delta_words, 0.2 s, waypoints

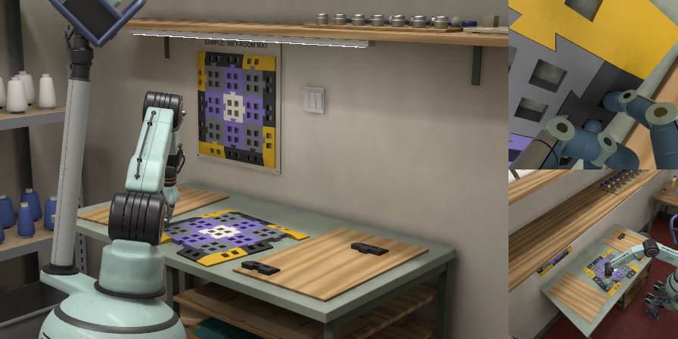R -298 733 2326, -13 98 16, -66 -21 72, 30, tips 0 29 103, 17 10 147, -17 10 147. Base. Camera 749, 0 23 97, 100 0 0

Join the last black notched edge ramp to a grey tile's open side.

R right 1 up 7 open 1t500500499i500500500m500500500 B500500500
